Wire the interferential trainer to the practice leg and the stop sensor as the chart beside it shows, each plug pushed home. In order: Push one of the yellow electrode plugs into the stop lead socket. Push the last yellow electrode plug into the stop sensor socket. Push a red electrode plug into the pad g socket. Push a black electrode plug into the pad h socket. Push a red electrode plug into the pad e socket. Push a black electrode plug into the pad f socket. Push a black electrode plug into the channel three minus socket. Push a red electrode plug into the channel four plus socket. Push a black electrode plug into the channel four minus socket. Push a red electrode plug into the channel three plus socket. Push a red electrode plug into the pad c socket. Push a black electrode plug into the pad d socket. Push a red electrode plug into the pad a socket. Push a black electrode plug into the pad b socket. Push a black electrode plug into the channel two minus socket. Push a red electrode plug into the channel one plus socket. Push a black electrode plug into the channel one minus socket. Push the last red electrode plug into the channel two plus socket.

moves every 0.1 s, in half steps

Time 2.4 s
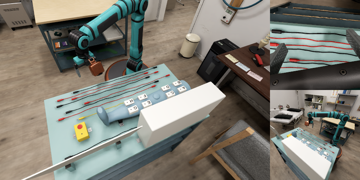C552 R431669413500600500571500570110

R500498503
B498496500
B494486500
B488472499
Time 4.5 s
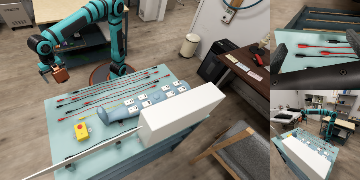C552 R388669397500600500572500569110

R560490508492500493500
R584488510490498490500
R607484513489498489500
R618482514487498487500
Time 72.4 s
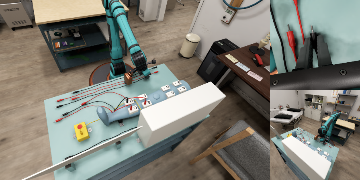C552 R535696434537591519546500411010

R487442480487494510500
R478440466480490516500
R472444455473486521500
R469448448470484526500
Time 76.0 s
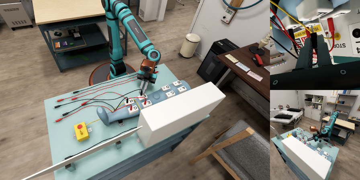C552 R518664369471543415595500468010

R500512503
R500512503
R498510501
R498510501
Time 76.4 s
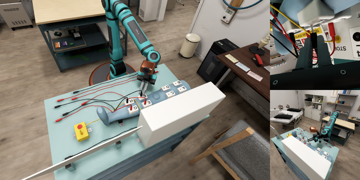C552 R518666369471543415595500468010

R498510501
R500510503
R498512501
R498514501
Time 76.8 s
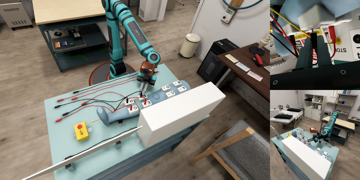C552 R518668369471543414595500468010

R498514501
R498516501
R498518501
R498520501
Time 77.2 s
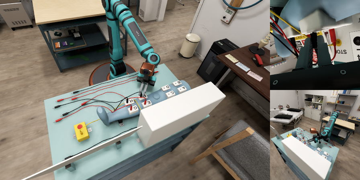C552 R518670369471542414595500468010

hold
hold
hold
R498506501504500499510
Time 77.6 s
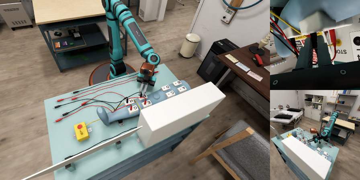C552 R518670369471541414595500468010

R498500504
R499496506
R500488510
R504486518
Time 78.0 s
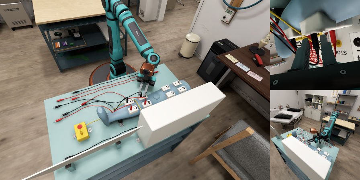C552 R518670369471543414595500468020

R508482529502500499500
R516468549503502498500
R521454568506506495500
R520440576509510493500
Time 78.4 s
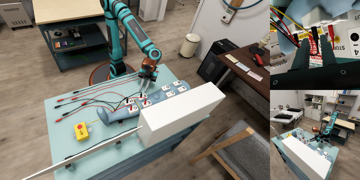C552 R520665377470545416594499467020

R511440575514512489500
R487452558516514488500
R457472536517514486500
R423494510517516486500
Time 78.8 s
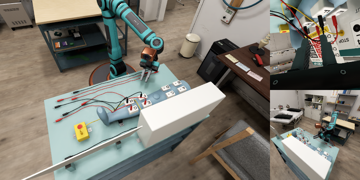C552 R519657388467554423591496459020

R399510491516516485500
R384522479516516485500
R379524476516516488500
R376524475516516488500
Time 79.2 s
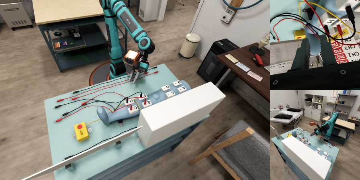C552 R500660385466565432586492450020

R376524475516516488500
R379524476516516488500
R379524476516516488500
R379524476516516488500
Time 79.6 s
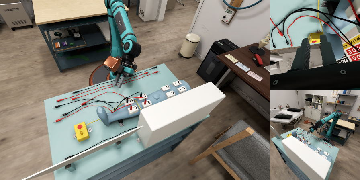C552 R479665380466574442580491441020

R378524474516516488500
R378526474516516488500
R379526476516516488500
R379526476516516488500
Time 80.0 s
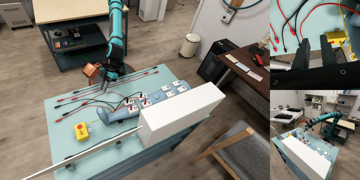C552 R457670375468583454573491433020

R381524475516516488500
R381524475516516488500
R381524475516516488500
R379524476516516488500
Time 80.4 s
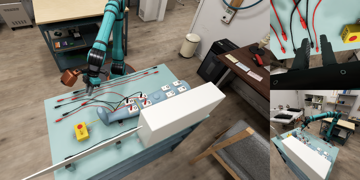C552 R436674371472589465566492425020

R380526477516516488500
R382524476517516489500
R383524478517516489500
R382524476516516488500
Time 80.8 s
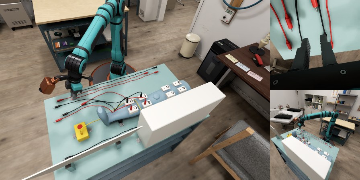C552 R415679366476594477558495418020

R385524476516516488500
R391522479514514489500
R403520480514512492500
R426514487509510493500
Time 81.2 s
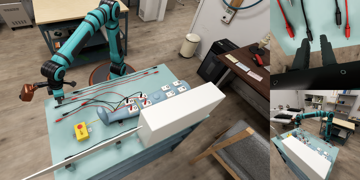C552 R395684362483598488550498413020

R447508491506506495500
R473502498503504498500
hold
hold
